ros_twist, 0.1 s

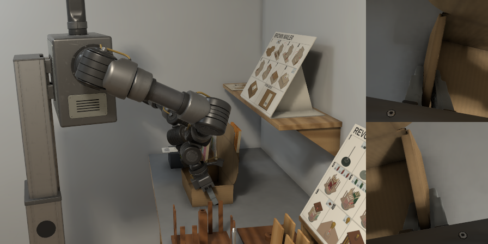R 487 -95 20, 40 -7 -91, -16 -99 0, 9. L 525 131 31, 46 -8 -89, -16 -99 0, 13. Base. Camera -111 -1597 711, 30 93 -23, 95 -31 -3

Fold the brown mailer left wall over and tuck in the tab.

right_twist: {linear: {x: 0.000, y: 0.000, z: 0.000}, angular: {x: 0.00, y: 0.00, z: 0.00}}
right_gripper: {position: 0.000}
left_twist: {linear: {x: 0.000, y: 0.000, z: 0.000}, angular: {x: 0.00, y: 0.00, z: 0.00}}
left_gripper: {position: 0.008}
cmd_vel: {linear: {x: 0.000, y: 0.000}, angular: {z: 0.00}}
